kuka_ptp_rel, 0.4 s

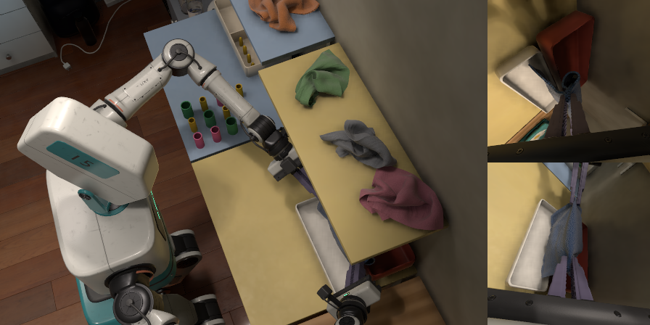R joints 96 68 -111 88 146 -38 -118, 582 -273 143, 46 68 -57, 79 -1 62, 9. L joints 96 27 -114 92 -89 10 -42, 582 -66 143, 40 -75 -52, 79 -1 61, 9. Torso joints 302. Base. Camera 267 -600 1515, 9 46 -88, 93 -35 -9

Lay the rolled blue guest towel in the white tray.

R: PTP_REL {A1 -0.61, A2 -0.25, A3 -1.09, A4 -0.36, A5 0.01, A6 -1.17, A7 1.16}
R: GRIP(4.8)
L: PTP_REL {A1 -1.96, A2 -0.02, A3 1.24, A4 0.64, A5 -4.47, A6 2.50, A7 5.37}
L: GRIP(5.4)
SET_torso({t1 3.3})
